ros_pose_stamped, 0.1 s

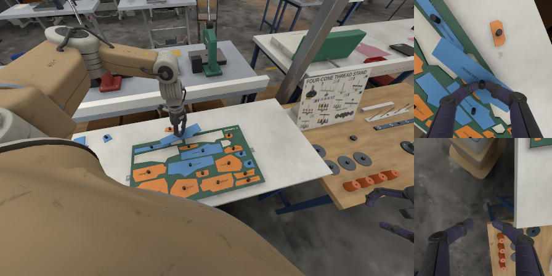R 329 -357 180, 0 0 -100, 84 54 0, 34, tips 0 -26 146, 0 25 146. L 367 320 77, -1 0 -100, 99 16 -2, 7, tips 0 10 146, 0 -14 146. Base. Head 28 56. Camera 81 33 603, 49 26 -83, 47 -88 0
right_pose: {position: {x: 0.3287, y: -0.3570, z: 0.1805}, orientation: {x: -0.480, y: -0.877, z: -0.001, w: 0.002}}
right_gripper: {position: 0.0339}
right_thumb: {thumb_x: 0.0000, thumb_y: -0.0255, thumb_z: 0.1455}
right_index: {index_x: 0.0000, index_y: 0.0250, index_z: 0.1462}
left_pose: {position: {x: 0.3673, y: 0.3203, z: 0.0765}, orientation: {x: -0.647, y: -0.763, z: 0.006, w: 0.004}}
left_gripper: {position: 0.0074}
left_thumb: {thumb_x: 0.0000, thumb_y: 0.0104, thumb_z: 0.1457}
left_index: {index_x: 0.0000, index_y: -0.0136, index_z: 0.1461}
base: {forward: 0.0000, left: 0.0000, turn_left: 0.000}
head: {pan: 0.488, tilt: 0.978}

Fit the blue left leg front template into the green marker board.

right_pose: {position: {x: 0.3287, y: -0.3569, z: 0.1804}, orientation: {x: -0.480, y: -0.877, z: -0.002, w: 0.002}}
right_gripper: {position: 0.0342}
right_thumb: {thumb_x: 0.0000, thumb_y: -0.0256, thumb_z: 0.1455}
right_index: {index_x: 0.0000, index_y: 0.0260, index_z: 0.1460}
left_pose: {position: {x: 0.4064, y: 0.2622, z: 0.0751}, orientation: {x: -0.708, y: -0.707, z: 0.002, w: 0.004}}
left_gripper: {position: 0.0000}
left_thumb: {thumb_x: 0.0000, thumb_y: 0.0006, thumb_z: 0.1415}
left_index: {index_x: 0.0000, index_y: 0.0022, index_z: 0.1393}
